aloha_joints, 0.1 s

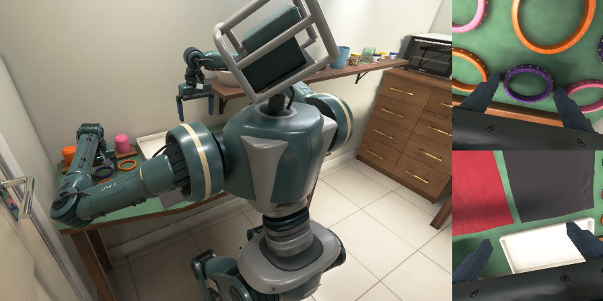R joints 108 7 -86 85 -73 97 -100, 414 43 966, 0 0 -100, 0 100 0, 110. L joints 38 56 -31 92 58 -86 19, 520 406 759, 29 1 -96, -2 100 0, 81. Torso joints 258. Base. Camera -388 380 1374, 72 -42 -55, -49 -87 2
[0.667, 0.985, -0.537, 1.605, 1.018, -1.508, 0.333, 0.74, 1.880, 0.120, -1.500, 1.489, -1.271, 1.699, -1.742, 1.00, 0.258, 0.000, 0.000, 0.000]

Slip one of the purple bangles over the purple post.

[0.667, 0.985, -0.537, 1.606, 1.019, -1.509, 0.333, 0.70, 1.880, 0.120, -1.500, 1.489, -1.270, 1.699, -1.742, 1.00, 0.258, 0.000, 0.000, 0.000]
